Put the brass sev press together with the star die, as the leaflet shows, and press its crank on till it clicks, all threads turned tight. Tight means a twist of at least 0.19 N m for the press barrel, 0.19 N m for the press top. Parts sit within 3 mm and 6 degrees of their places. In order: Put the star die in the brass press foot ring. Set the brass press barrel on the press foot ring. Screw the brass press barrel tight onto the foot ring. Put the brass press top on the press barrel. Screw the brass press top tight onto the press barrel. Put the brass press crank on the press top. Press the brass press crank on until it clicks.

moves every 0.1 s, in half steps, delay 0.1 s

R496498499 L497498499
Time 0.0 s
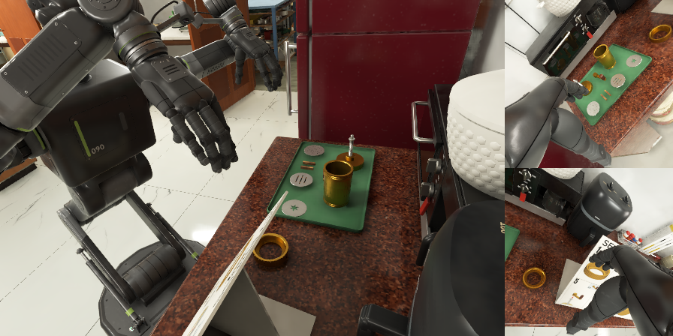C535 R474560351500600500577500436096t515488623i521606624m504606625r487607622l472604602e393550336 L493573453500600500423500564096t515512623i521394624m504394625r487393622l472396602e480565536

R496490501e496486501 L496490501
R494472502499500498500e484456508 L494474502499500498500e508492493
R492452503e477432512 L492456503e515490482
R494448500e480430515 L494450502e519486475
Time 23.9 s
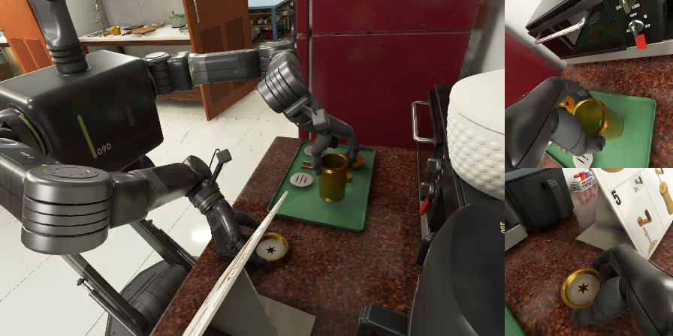C535 R494626357575565496495500400047t515504625i515587625m506545562r490542557l478541551e435560322 L532600388500600500407500464057t515489624i524417625m507417625r490458556l478458551e509561459

L421484433502494500500e478434423
L419490434500494500500e469432418
L421492433500492500500e462438415
Re500500498 L420492431500492500500e452436415
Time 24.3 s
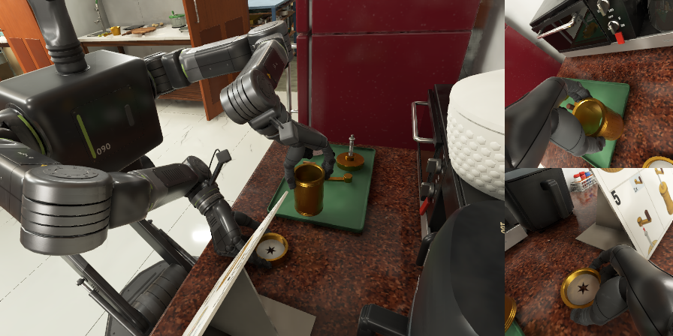C535 R493626357575566496495500400047t515504625i515587625m506545562r490542556l478542551e435560322 L516597374500600500408500460057t515489624i524417625m507417625r490458556l478458551e505547444

L421498435500494502500e446444416
L425494436498494500500e443452423
L435502447500494500500
L455510464500494500500
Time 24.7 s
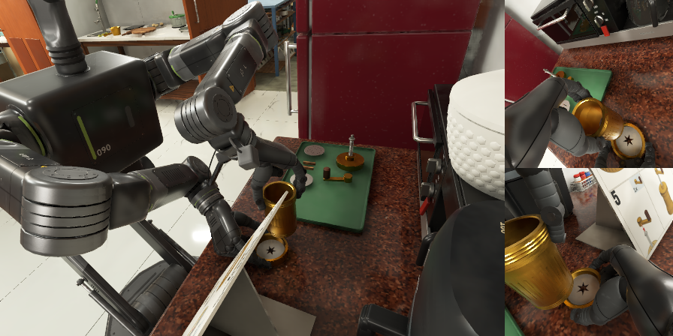C535 R493626357575566496495500400047t515504625i515587625m506545562r490542556l478542551e435561322 L501597361500600500411500455057t515489624i524417625m507417625r490458556l478458551e494535427

L474514480500494500500
hold
hold
hold
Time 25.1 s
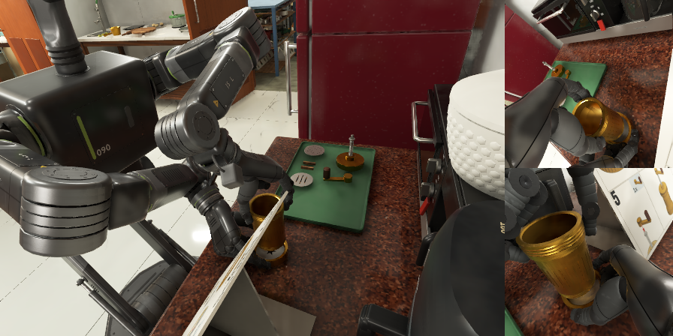C535 R493626357575566496495500400047t515504625i515587625m506545562r490542556l478542551e435560322 L496600356500600501412501452057t515489624i524417625m507417625r490458556l478458551e490537419

L498496502
L498498500
L496510501
L496520499
L496520499
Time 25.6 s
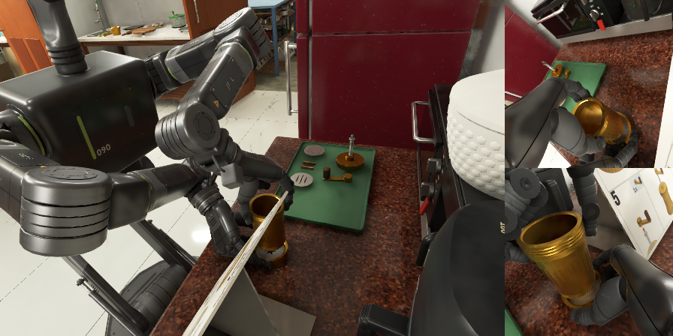C535 R493626357575565496495500400047t515504625i515587625m506545562r490542556l478542551e435560322 L496601356500600501412500452057t515489624i524417625m507417625r490458556l478458551e490537419

L498514500
L498510502
L498508502
L498508502
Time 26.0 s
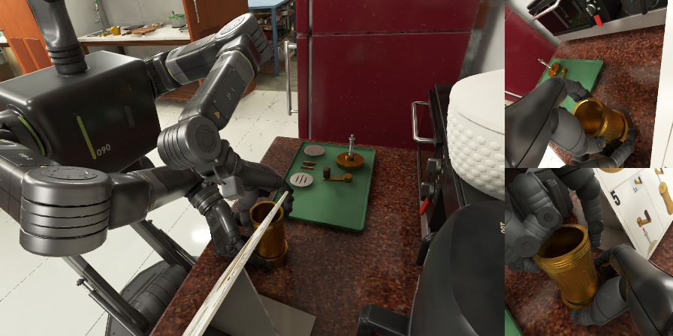C535 R493626357575565496495500400047t515504625i515587625m506545562r490542556l478542551e435560322 L496605356500600501412500452057t515489624i524417625m507417625r490458556l478458551e490540418

L498508502
L498504502
hold
hold
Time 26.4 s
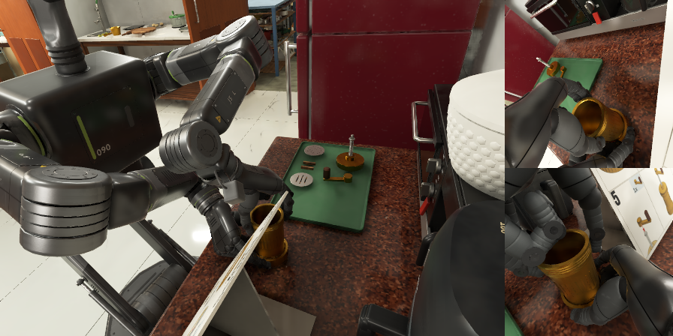C535 R493626357576565496495500400047t515504625i515587625m506545562r490542556l478542551e435560322 L496607356500600500412500452057t515489624i524417625m507417625r490458556l478458551e491541418

L498500500498546500500e516486530
L498500502498592500500
L499498504498614500500e542478586
L499498504498614500500
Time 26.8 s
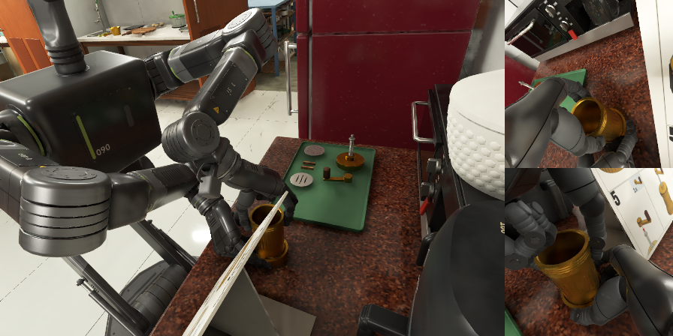C535 R493626356576565496495500400047t516504625i515587625m506545562r490542556l478542551e435560322 L495607356500600500400500491056t516488624i524418625m506417625r490458556l478458551e494538424

L499498504498614500500e540498598
L499498504500614500500
L498498502500614500500
L498498502498610500500e523518579
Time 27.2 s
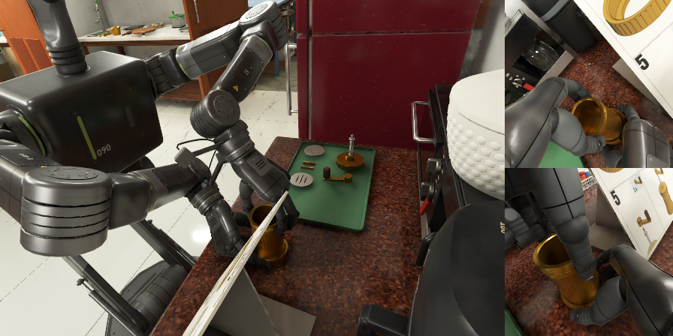C535 R493626357575566496495500400047t516504625i515587625m506545562r490542556l478542551e435561322 L495607357500600501425499567056t516488624i524418625m506418625r490458556l478458551e502538444

L498498502496596501500e513510559
L498498500498582500500
L498498498498576500500
L500498498498574500500
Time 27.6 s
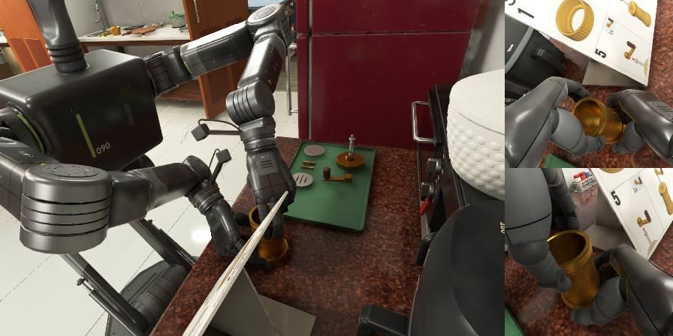C535 R493626357575565496495500400047t515504625i515587625m506545562r490542556l478542551e435560322 L495607357500600500482500598055t516488624i524418625m506418625r490458556l478458551e505541456

L500496498498576500500e516584501
L498496498498576500500e514604487
L498496500498584500500e504606469
L496496501500598500500
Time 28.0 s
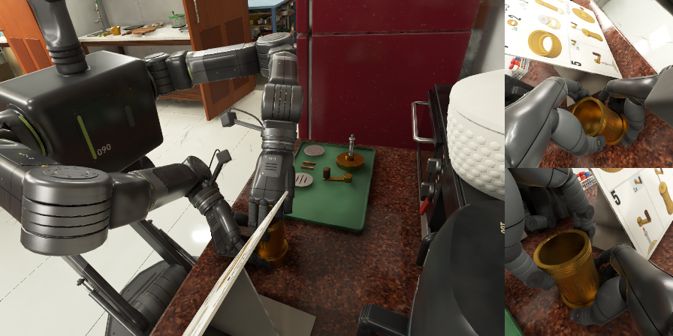C535 R493626357575566496495500400047t516504625i515587625m506545562r490542556l478542551e435561322 L496607357500600500535500594055t516488624i524418625m506418625r490458556l478458551e508556457

L496498501500608500500
L496498499498614500500t500484498i499507500m500507499r500499500
L496498499498592500500t500492500i500503500m500504500
L494496499500554500500t500501500i500500499m500501500r500501500
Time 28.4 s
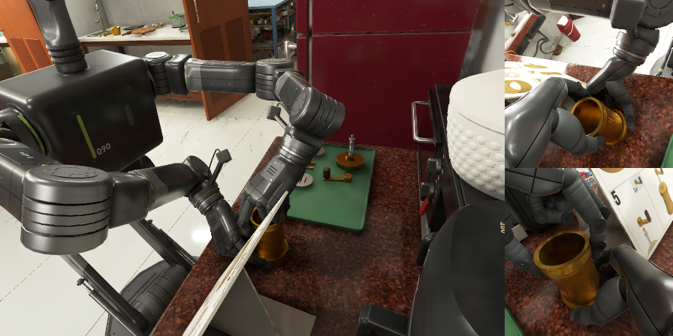C535 R493626357575566496495500400047t515504625i515587625m506545562r490542556l478542551e435560322 L496607357499600499589501545056t516488624i524418625m506418625r490458556l478458551e506567442

L496496501502522500500t500501500i500499500m500499500r500501500
Lt500501500i500498500m500498500
L498496502500476498500t500501500i500497501m500497500
L498498500502434498500t499502500i500497500m500496500e522498565
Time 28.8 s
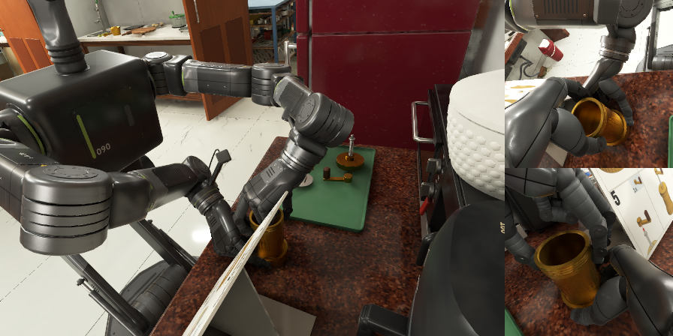C535 R493626357575566496495500400047t515504625i515587625m506545562r490542556l478542551e435560322 L495607357499600500595501531060t517492624i524416625m506416625r490458556l478458551e503567435

L498498502502404500500t499504500i500496500m500495500r500502502l500501501
L499498504500396500500r500501506l501502505
L498498502498398500500t499502500r500501505l500502504e516472574
L498498500498406500500i500499500r500500504l501501506
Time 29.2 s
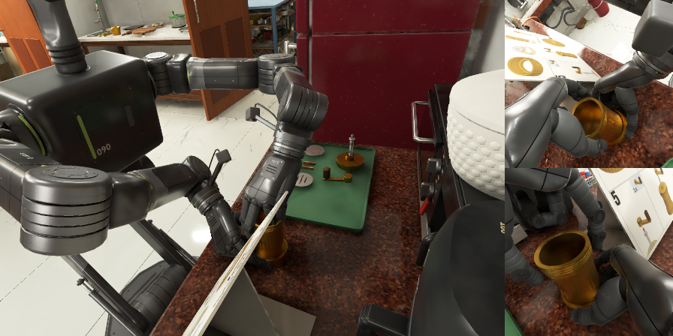C535 R493626357575566496495500400047t515504624i515587625m506545562r490542556l478542551e435560322 L496607357500600500556500583068t516495624i524412625m506411625r490460560l478460553e508566450

L498496500500412500500r500500502
L496498501500414500500r500500502l501500504
L496498501500414500500r500500502l500500502e498474502
L498498500500412500500r500500502
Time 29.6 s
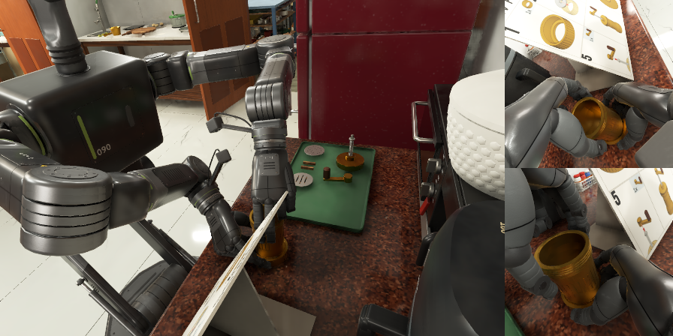C535 R493626357575565496495500400047t515504624i515587625m506545562r490542556l478542551e435560322 L495607357500600500497500600069t515495624i524411625m506411625r490460563l479461558e509558458

L498496498500408500500r500500502l500500501
L498496498500404500500r500500502
L498496498500400500500e485482430
L498498498500396500500
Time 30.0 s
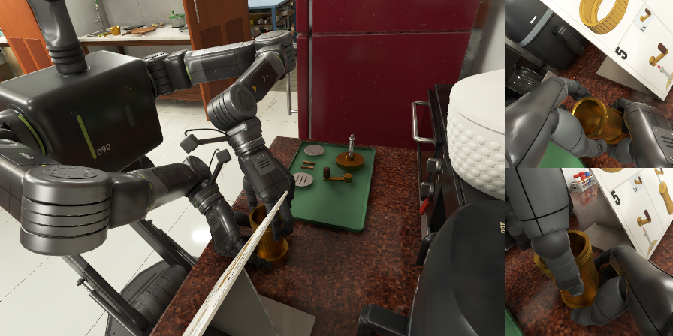C535 R493626357575566496495500400047t515504624i515587625m506545562r490542556l478542551e435560322 L495607357499600499436500577069t515495624i524411625m506411625r490460566l479461560e508554453

L498498500502394500500e473488409
L498498500502394500500
L498496500504394499500e461490408
L496498501504394501500e449460410
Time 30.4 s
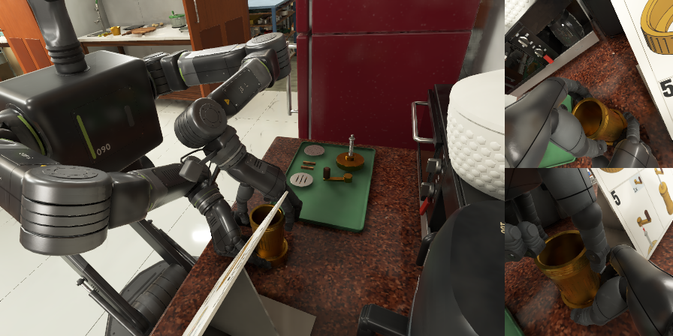C535 R493626357575565496495500400047t515504624i515587625m506545562r490542556l478542551e435560322 L496607357499600498401500514069t515495624i524411625m506411625r490460566l479461560e503552436

L496498501504394499500e437438412
L496496501502414500500t500494500i500506500m500506500e447454434
L496496501500448500500t500489500i500511500m500511500e467474461
L499496504500478500500t500488500i500512500m500512500
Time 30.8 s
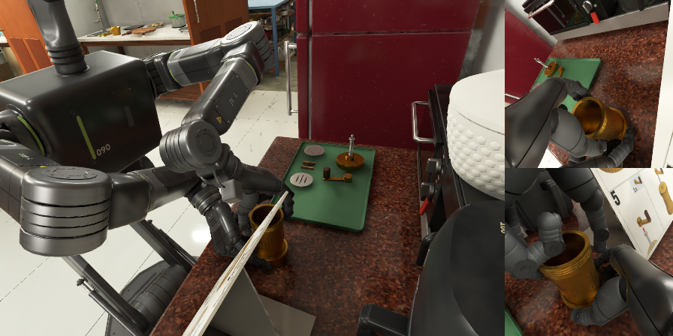C535 R493626357576565496495500400047t515504624i515587625m506545562r490542556l478542551e435560322 L495607356500600499414499450064t515493624i524414625m506414625r490460566l479461560e492543420

Lt500499500i499500500m500500499
L498496502t501494500i499502500m500501499r500500499l500500499
Lt501486499i499504500m500504499r500500497l500500497
Rt503510500i500490500r500501500 Lt501482498i499508499m500508498l501500497
Li499509499r500500497
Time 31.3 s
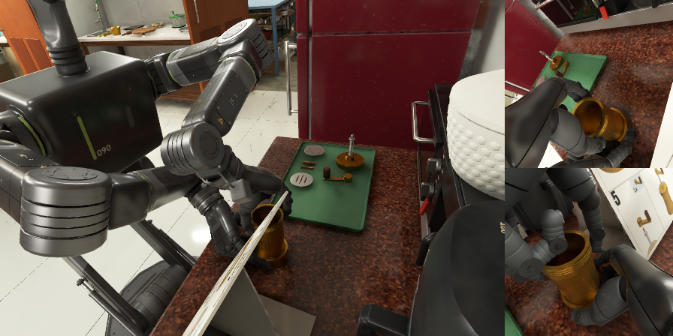C535 R493626357575565497495500400047t515504624i515587625m506545562r490542556l478542551e435561321 L495607357500600499416499446058t515490625i524416626m506417625r490460565l479461559e491542418

Lt501482498i499511499m500510498r500500497l501499498
Ll500500498
L499496504t502482498r500500497l500500498
Rt501511501 Lr500500497l500500498
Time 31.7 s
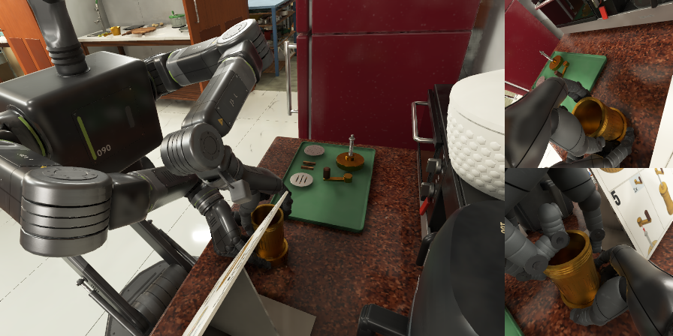C535 R493626357575565496495500400047t516504624i515587625m506545562r490543556l478542551e435561322 L495607357500600499416499446056t515489624i524418625m507418625r490460561l479460555e491542418

hold
Li499509499m499508499r500499497l500499498
hold
L500496502500506500500
L500496502500540500500r499499499l500499498
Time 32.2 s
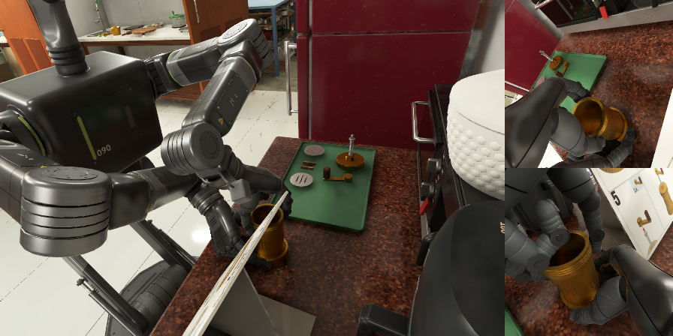C535 R493626357576565496495500400047t516504625i515587625m506545562r490543556l478542551e435561322 L495607357500600499416499446056t515489624i524418625m506418625r491459557l479459553e491542418

L498496502500578500500e525478550
L498496502500600498500
Rt500511500 L498496502500606498500t500482498r500498499
L498498502498604500500e537496583
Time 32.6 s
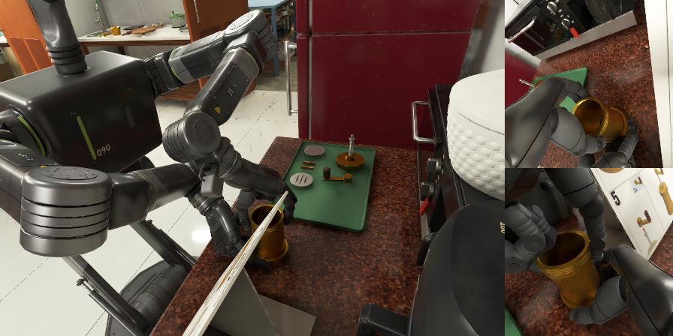C535 R493626357576565496495500400047t516504625i515587625m506545562r490543556l478542551e435560322 L496607357500600500401500489056t516489625i524417625m506419625r490458556l478458551e495539427

L498498502498604500500
L498498500498604500500e532512588
L498498500498604500500t499482498m501507499
L498498500498600500500e524520573
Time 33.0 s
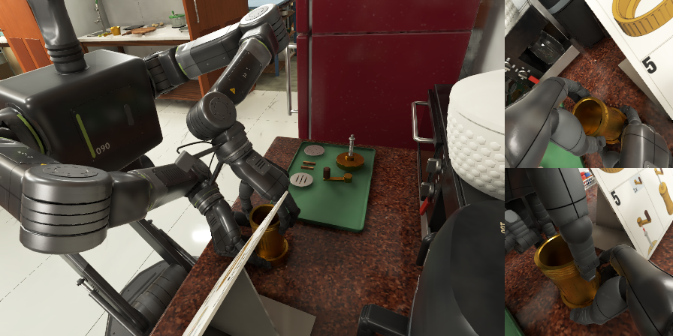C535 R493626357576565496495500400047t516504625i515587625m506545562r490543556l478542551e435560322 L496607357500600500419500558056t516489624i524417625m506419625r490457556l478458551e503539444

L496498501498594500500e514512556
L496498501498586500500
L496498501498580500500
Rt500511500 L498498500498576500500
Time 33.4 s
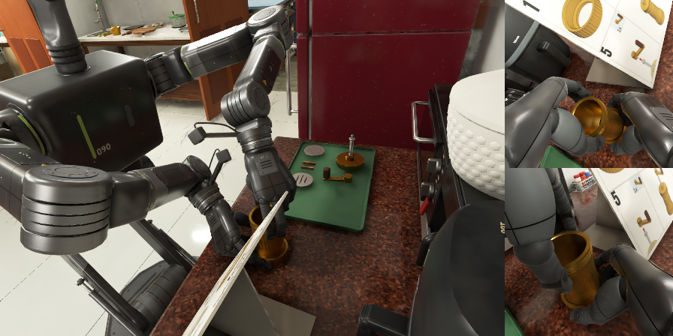C535 R493626357575566496495500400047t516504625i515587625m506545562r490543556l478542551e435560322 L496607357500600500473500596056t515489624i524417625m506418625r490457556l478458551e506542456

L498498498498578502500e513570504
L498498498498582500500e512598488
L498498500498586500500e505596471
L498498500500596500500
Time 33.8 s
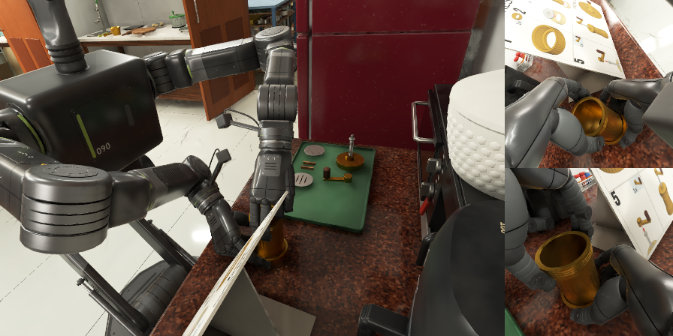C535 R493626357575566496495500400047t515504625i515587625m506545562r490543556l478542551e435560322 L496607357500600500528500596056t514489624i524417625m506418625r490457556l478458551e508556457

L496498499500604500500
L496498499498606500500
L496498501498592500500t501489499i500506500m500505499e476504413
L496498501498560500500t500498500i500501500m500501500
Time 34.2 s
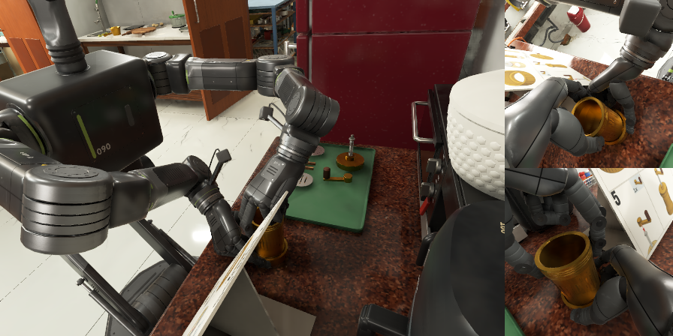C535 R493626357575566496495500400047t515504625i515587625m506545562r490543556l478542551e435560322 L496608357499600500583500555056t514488624i524417625m506418626r490457556l478458551e506566443

L496496501500528498500t500501500i500499500m500499500
Lt500501500i500498500m500498500
L498496502500486498500t500501500i500497500m500497500
L500498502500446500500t500501500i500497500m500497500
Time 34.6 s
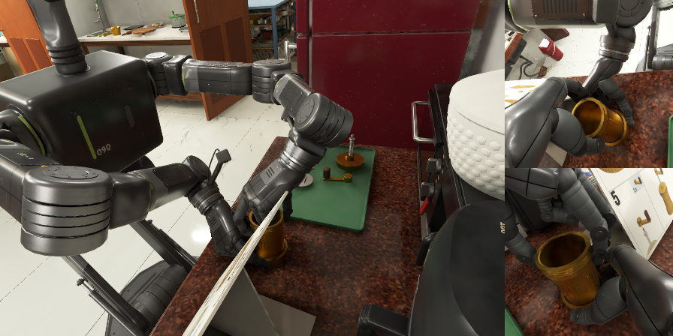C535 R493626357575566496495500400047t515504625i515587625m506545562r490543556l478542551e435560322 L495608357499600499595501530060t514491624i524416625m506417626r490457556l478458551e503566435

L500498502502412500500t501504500i500495500m500495500r500502502l500501502e525496581
L498498502502396500500t502504500i500497500r500501504l500501503
L498498500500398500500t501503500r500502507l501502506e515470581
L498498500498404500500l500500504e508450566
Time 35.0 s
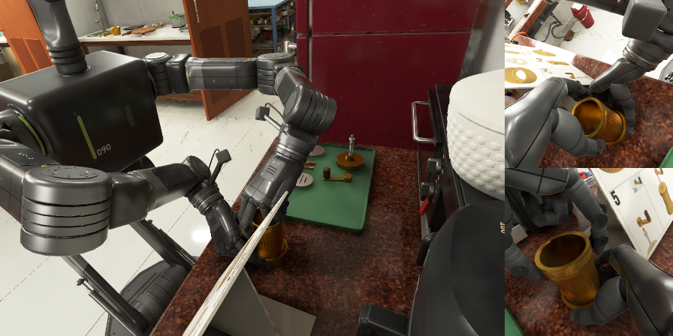C535 R493626357575566496495500400047t515504625i515587625m506545562r490543556l478542551e435560322 L496608357500600501568499573068t514495624i524411625m506412626r490458558l478459552e507565449

L498496500498412500500r500500504l500500502
L496498501500416500500r500500502l500500502
L496498501500418500500t500499500r500500502
L498498500500418500500r500500502e497478494
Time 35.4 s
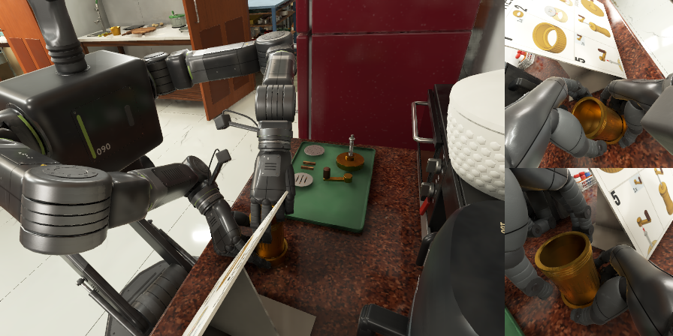C535 R493626357576565496495500400047t515504625i515587625m506545562r490543556l478542551e435560322 L496608357500600500510500599069t515496624i524411625m506411626r490459563l478460556e508554458

L498496498500414500500r500500502l500500502
L498496498500408500500r500501501
L498496498500404498500r500501501
L498498498500398500500l501501501
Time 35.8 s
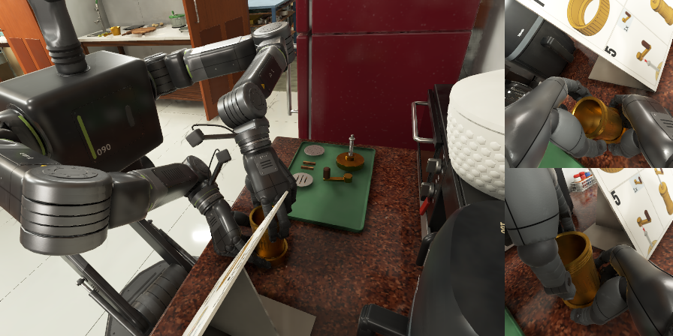C535 R493626357575566496495500400047t515504625i515587625m506545562r490543556l478542551e435560322 L496607357499600500452500588069t515495624i524411625m506411626r490459566l478460559e507550454

L498498498502396500500
L498496500502394500500e469488406
L498498500502396500500
Rt499510500i501490500 L498496500502394500500
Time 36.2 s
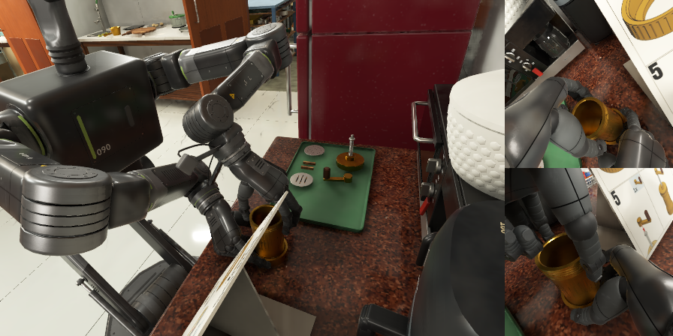C535 R493626357575566496495500400047t515504625i515587625m506545562r490543556l478542551e435560322 L496607357499600499406499533069t515495624i524411625m506411626r490460566l479461560e503548438

L496500501504394501500e454492413
L496500503504400501500t500497500i500503500m500502500e443458419
L496496503502428500500t500492500i500508500m500508500
L496494501502462500500t500488500i500513500m500512500e477488472
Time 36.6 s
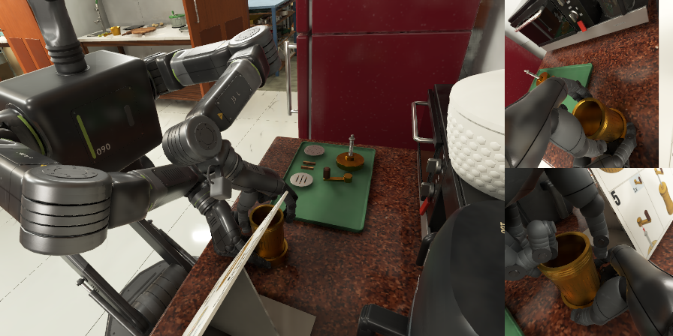C535 R493626357576565496495500400047t515504625i515587625m506545562r490543556l478542551e435560322 L496608357499600499408499461068t515495624i524412625m506411626r490460566l479461560e494544421

L498496502502486500500t500488500i500511500m500512500
L498496502500496500500t501495500i499501500m500500499r500500499l500500499
Lt502487499i499503499m500502498r500500497l500500498
Rt501511500 Lt502481498i498506499m500505497l501500497
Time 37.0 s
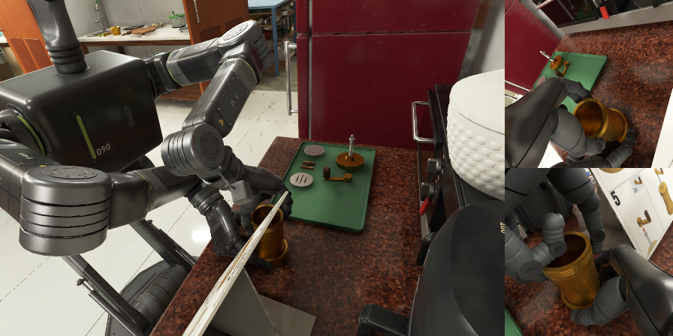C535 R493626357576565496495500400047t514504625i515587625m506545562r490543556l478542551e435560322 L496607357500600500416500445058t514492624i525418626m506418626r490460566l479461560e491543418

Lm500507498r500500497
Rt501515500i501486500 L500496502500518500500t502482498i499511499m500509498r500500497l501499497
Rt501516500 L500496502500558500500m500509499r500500497
Rt501517499i501485499 L500496502500590498500i499510500r500500497l500500498e529476560
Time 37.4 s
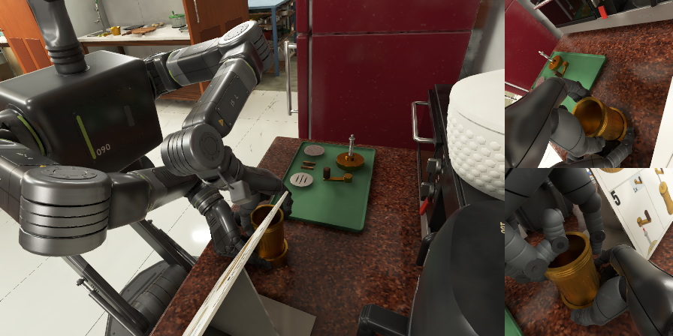C535 R493626357576565497495500400047t515504625i515587625m506545562r490543556l478542551e435560322 L495607357499600500414499449057t515489624i524417625m506417625r490460562l479461556e491543419

L499496504500604498500t500483498r500500497l500500498
L499498504500602500500m500507499l500500498e537488581
L498498502498604500500r500499497l500499498
L498498500498604500500l500499498e535504591
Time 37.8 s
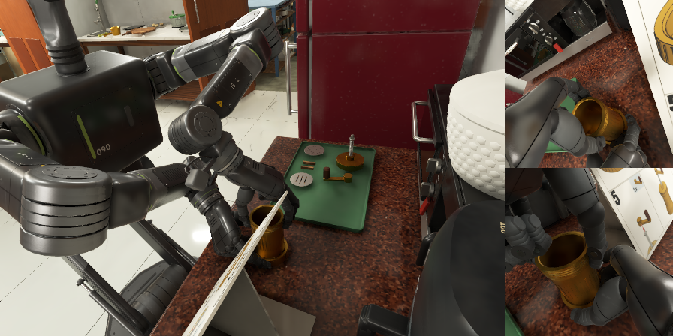C535 R493626357575566496495500400046t515504624i515587625m506545562r490543556l478542551e435560322 L496607357500600500401500514057t516489624i524418625m506418625r491460559l479460554e498539432

L498498500498604500500
L498498500500602500500
L498498500498596500500t500484498r499499499l500499499e518518566
L498498500498590500500e511506549
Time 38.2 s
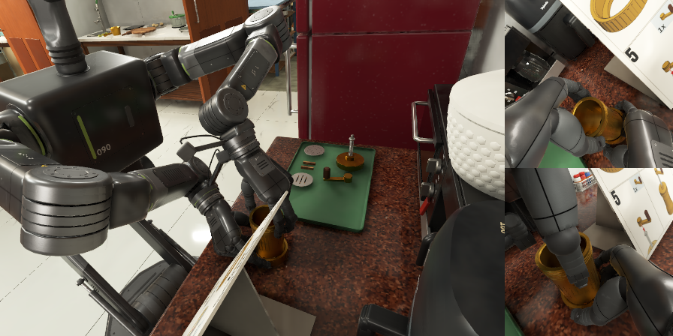C535 R493626357575566496495500400046t515505624i515587625m506545562r490543556l478542551e435560322 L496608357500600500437500577056t515489624i524417625m506418625r491459557l479459552e505542450

L498498500498582500500
L498498500498578502500r500498499
L498498500498576502500
L498498498498578500500e514586497
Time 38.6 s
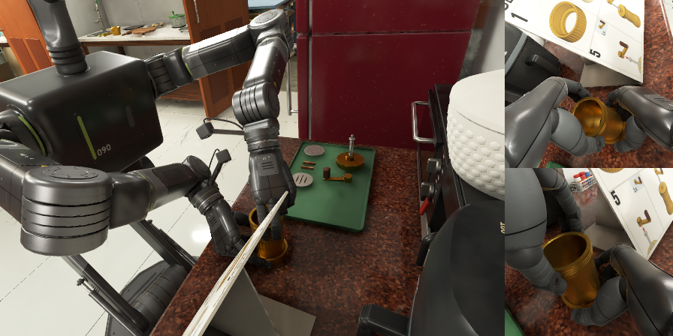C535 R493626357575566496495500400046t515504624i515587625m506545562r490543556l478542551e435561322 L496608357500600500498500600056t515489624i524417626m506418625r490458556l478459551e507548458

L498498500500582500500e510606478
L498500500500592500500
L498500500498600500500
L496498501498606498500
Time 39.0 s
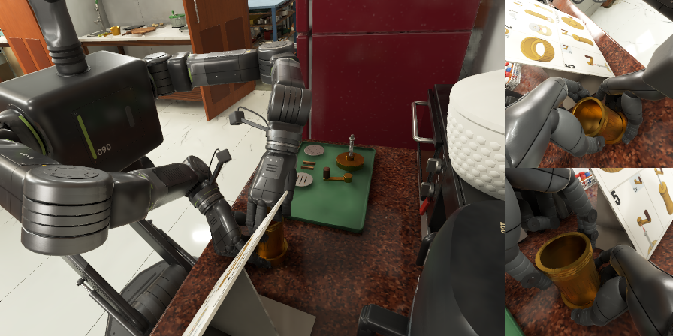C535 R493626357575566496495500400046t515504624i515587625m506545562r490543556l478542551e435561322 L496608357499600500548500588056t515489624i524418626m506418625r490457556l478459551e508563454

L496498501498604498500t500486499i500508499m500507499
L496498501500580500500t500494500i500504500m500503500e475500421
L496498501500546500500t501500500i500499500m500499500
L498498500500518500500t501501500
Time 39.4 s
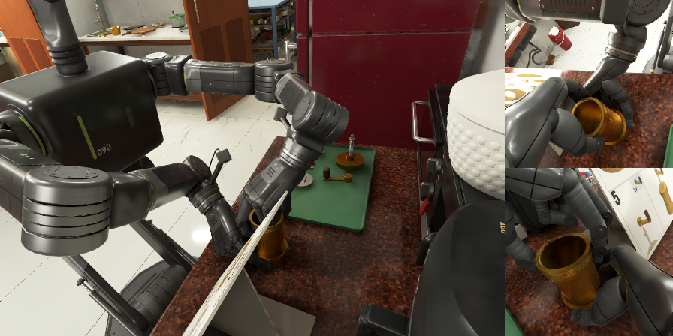C535 R493626357575566496495500400046t515504624i515586625m506545562r490543556l478542551e435560322 L496608357499600499593501538056t514489624i524418625m506418626r490457556l478459551e504567438

L498498502t500501500i500498500m500498500
L498498502500472498500t500501500i500497500m500498500
L500498500502430498500t500503500i500496500m500496500e521496569
L498498502502402500500t500505500i500496500m500495500r500502504l500500503
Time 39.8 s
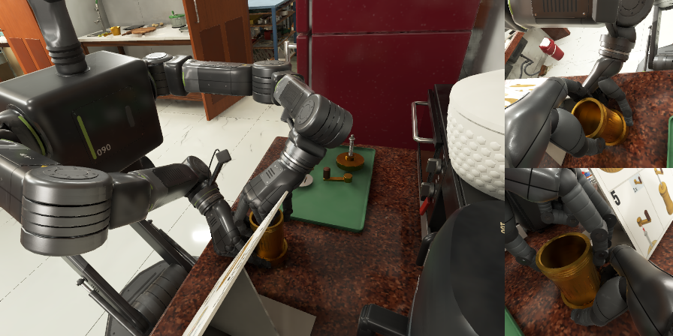C535 R493626357575565496495500400046t515504624i515586625m506545562r490543556l478542551e435560322 L495608357500600500593500536061t514492624i524416626m506416626r490457556l478459551e504567437

L498496502500394500500t500504500m500497500r500501504l500501503
L498498502498400500500t500502500r500502507l501502506e514466575
L498496500498408500500l500501504e506446554
L498496500498414500500r500500504l500500503
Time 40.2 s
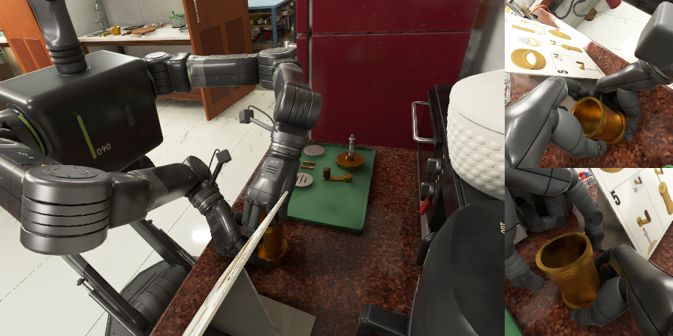C535 R493626357575565496495500400046t515505624i515587625m506545562r490543556l478542551e435560322 L496608357500600500548500588069t514496624i524412626m506411626r490459560l478460554e508563454

L496496499498418500500r500500502l500500502
L496498501500418500500r500500502e496464501
L498498500500416500500r500500502e498484488
L498498498500412500500r500500502l500500501
